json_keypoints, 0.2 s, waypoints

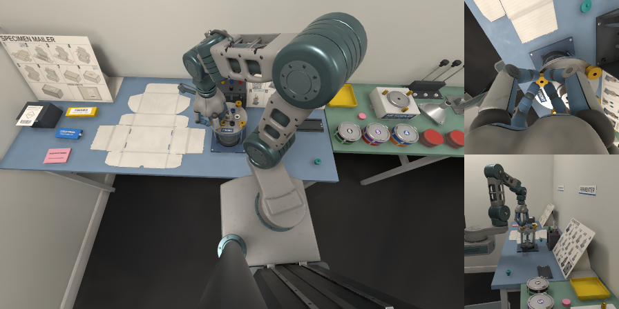R 388 211 196, 0 0 -100, 33 -94 0, 18, tips 0 -18 156, 19 0 156, 0 19 156, -18 0 157. Base. Camera -1 160 757, 40 -3 -92, -6 -100 0
{"arm": {"points": [388.5, 211.1, 316.1, 381.9, 228.4, 196.1, 394.3, 192.9, 196.2], "thumb": [0.0, -17.7, 155.8], "index": [18.6, 0.0, 156.3], "middle": [0.0, 18.9, 156.4], "ring": [-18.1, 0.0, 156.6]}, "base": [0.0, 0.0, 0.000]}

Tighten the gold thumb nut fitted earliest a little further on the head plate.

{"arm": {"points": [388.4, 210.7, 316.5, 384.4, 221.1, 196.5, 391.7, 199.4, 196.6], "thumb": [0.0, 5.8, 140.8], "index": [-16.4, 0.0, 128.8], "middle": [0.0, -17.0, 128.9], "ring": [17.9, 0.0, 128.6]}}
